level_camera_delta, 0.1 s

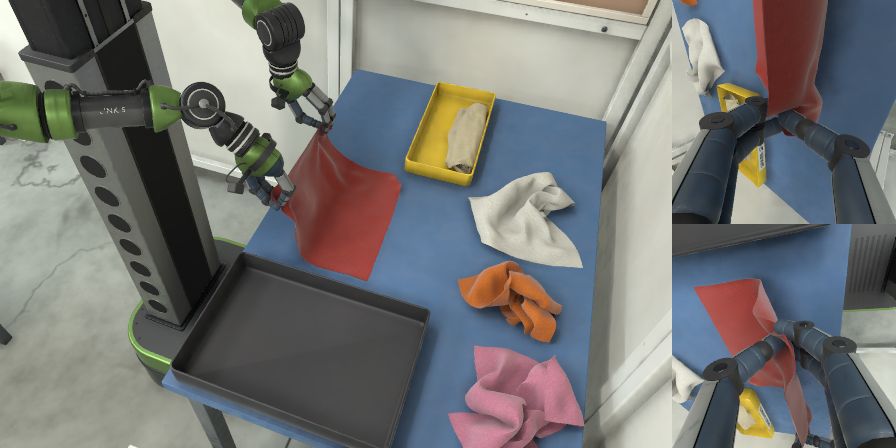R -112 751 715, 22 97 5, -89 18 41, 0, tips 0 -6 146, 12 0 146, -12 5 147. L -27 752 941, 59 78 -23, -71 63 33, 0, tips 0 4 142, 12 -5 145, -12 -6 145. Base. Camera 892, 0 75 66, 100 0 0

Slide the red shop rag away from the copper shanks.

R517504482499499509500t500523486i500483490m500481490 L516505483503500508500t500487493i500513494m500514493 B500500500
